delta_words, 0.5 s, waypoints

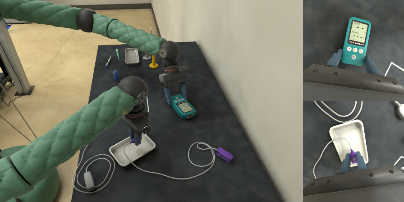R -53 620 538, 0 100 0, -59 0 80, 19. L 114 650 790, 19 88 -43, -91 0 -41, 65. Camera 1520, 0 64 77, 100 0 0

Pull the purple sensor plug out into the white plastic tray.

R right 1 down 15 near 1 tipaway 0 close 19 L down 2 close 10
